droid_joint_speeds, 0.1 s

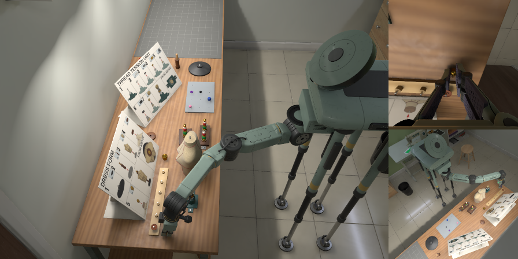R joints -21 98 -95 40 -91 87 -122, 802 461 22, 21 1 -98, -6 100 0, 11. Torso joints 568. Base. Camera 614 1053 1360, 6 -66 -75, -100 -7 -2

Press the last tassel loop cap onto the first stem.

[0.00, 0.00, 0.00, 0.00, 0.00, 0.00, 0.00, 1.00, 0.000, 0.000, 0.000, 0.00]
